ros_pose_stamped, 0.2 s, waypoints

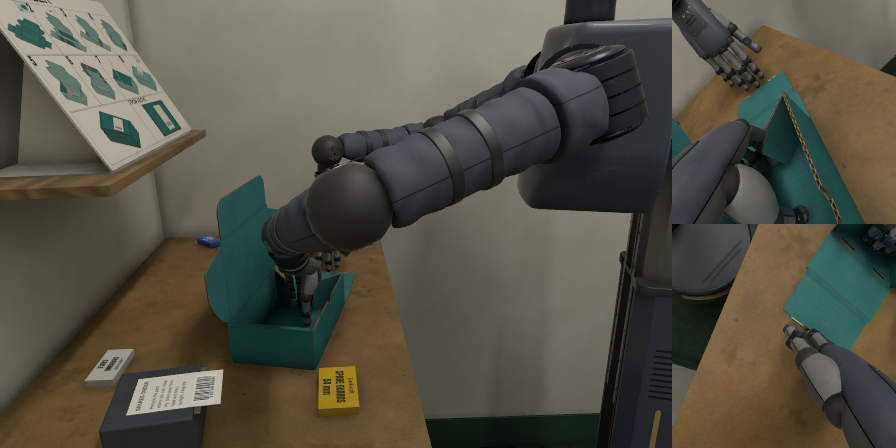R 526 -233 61, 3 -64 -77, -2 77 -64, 28, tips 55 104 74, 27 143 96, 6 151 104, -17 145 98, -39 121 88. L 499 84 17, 1 0 -100, -14 99 0, 53, tips 15 -12 124, 21 -81 125, 4 -81 125, -12 -81 122, -27 -83 109. Base. Camera 174 928 487, 29 -91 -31, -96 -29 -4
right_pose: {position: {x: 0.5261, y: -0.2326, z: 0.0608}, orientation: {x: -0.013, y: 0.941, z: -0.338, w: 0.009}}
right_gripper: {position: 0.0281}
right_thumb: {thumb_x: 0.0550, thumb_y: 0.1041, thumb_z: 0.0743}
right_index: {index_x: 0.0267, index_y: 0.1431, index_z: 0.0964}
right_middle: {middle_x: 0.0056, middle_y: 0.1513, middle_z: 0.1041}
right_ring: {ring_x: -0.0173, ring_y: 0.1449, ring_z: 0.0977}
right_little: {little_x: -0.0391, little_y: 0.1210, little_z: 0.0878}
left_pose: {position: {x: 0.4987, y: 0.0836, z: 0.0173}, orientation: {x: -0.072, y: 0.997, z: -0.001, w: 0.005}}
left_gripper: {position: 0.0534}
left_thumb: {thumb_x: 0.0154, thumb_y: -0.0123, thumb_z: 0.1244}
left_index: {index_x: 0.0208, index_y: -0.0807, index_z: 0.1253}
left_middle: {middle_x: 0.0040, middle_y: -0.0807, middle_z: 0.1252}
left_ring: {ring_x: -0.0123, ring_y: -0.0807, ring_z: 0.1216}
left_little: {little_x: -0.0274, little_y: -0.0833, little_z: 0.1088}
base: {forward: 0.0000, left: 0.0000, turn_left: 0.000}

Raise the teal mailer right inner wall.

right_pose: {position: {x: 0.5274, y: -0.2234, z: 0.0516}, orientation: {x: -0.018, y: 0.942, z: -0.335, w: 0.007}}
right_gripper: {position: 0.0294}
right_thumb: {thumb_x: 0.0551, thumb_y: 0.1041, thumb_z: 0.0743}
right_index: {index_x: 0.0268, index_y: 0.1432, index_z: 0.0963}
right_middle: {middle_x: 0.0040, middle_y: 0.1538, middle_z: 0.1014}
right_ring: {ring_x: -0.0171, ring_y: 0.1446, ring_z: 0.0977}
right_little: {little_x: -0.0395, little_y: 0.1231, little_z: 0.0846}
left_pose: {position: {x: 0.4983, y: 0.0842, z: 0.0031}, orientation: {x: -0.069, y: 0.998, z: 0.001, w: 0.000}}
left_gripper: {position: 0.0383}
left_thumb: {thumb_x: 0.0134, thumb_y: -0.0211, thumb_z: 0.1242}
left_index: {index_x: 0.0208, index_y: -0.0819, index_z: 0.1255}
left_middle: {middle_x: 0.0040, middle_y: -0.0822, middle_z: 0.1258}
left_ring: {ring_x: -0.0124, ring_y: -0.0812, ring_z: 0.1216}
left_little: {little_x: -0.0274, little_y: -0.0823, little_z: 0.1098}
